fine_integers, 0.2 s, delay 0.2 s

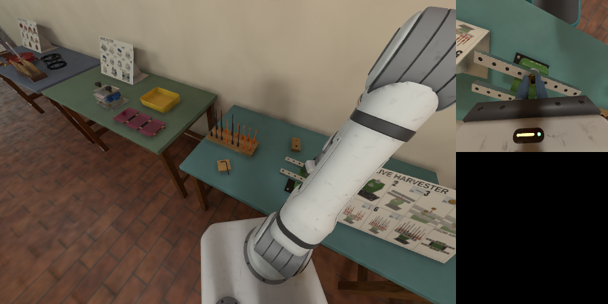R 302 -258 165, 1 -1 -100, 15 99 0, 13. Base. Camera -3 142 807, 62 -7 -78, -12 -99 0
30176,-25786,16507,2378,31271,-84,1302,0,0,0

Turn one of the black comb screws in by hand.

30265,-25151,16497,2401,31236,-156,1165,-22,0,0
